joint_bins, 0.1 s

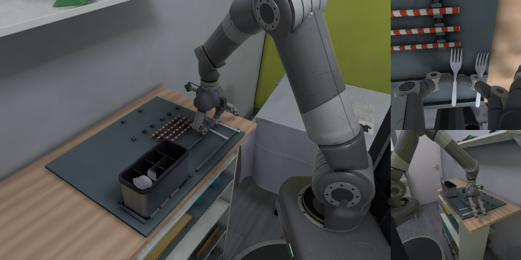R joints 22 25 -38 114 2 54 49, 326 -402 25, -4 -4 -100, -67 -74 6, 3, tips 0 -16 158, 30 123 158, 0 11 160, -30 124 157. Torso joints 566. Base. Camera 404 475 681, -3 -80 -60, -100 2 2

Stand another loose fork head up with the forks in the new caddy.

128 127 128 128 127 129 128 0 128 128 128 128 128 128 128 128 128 128 128 128 128 128 128 128
